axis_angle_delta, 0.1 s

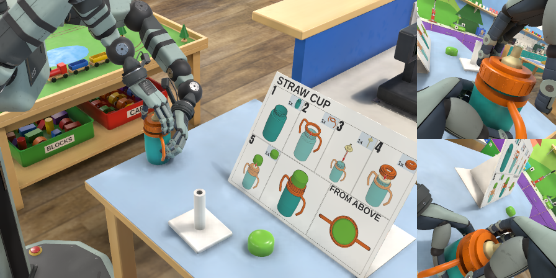R 431 -44 114, 0 0 -100, 81 -59 0, 77, tips 13 -5 105, 17 84 105, 4 85 105, -11 84 103. L 429 -50 49, -74 -55 -38, -59 80 0, 61, tips 14 -3 105, 17 -77 105, 3 -77 105, -10 -77 102. Base. Camera 604 -1252 902, -3 82 -57, 100 3 0

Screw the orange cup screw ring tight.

right position: 0.0 0.1 0.1; rotation: 0.00 0.02 1.00 23.5; thumb: 0.0 0.0 0.0; index: 0.1 0.1 0.0; middle: 0.0 -0.1 0.0; ring: 0.0 0.0 0.0
left position: 0.0 0.0 0.0; rotation: 0.99 0.06 0.15 0.1; gripper: 4.6; thumb: 0.0 -2.0 -0.1; index: -0.1 0.8 0.1; middle: 0.0 0.4 0.0; ring: 0.1 0.3 0.0
base: 0.0 0.0 0.0
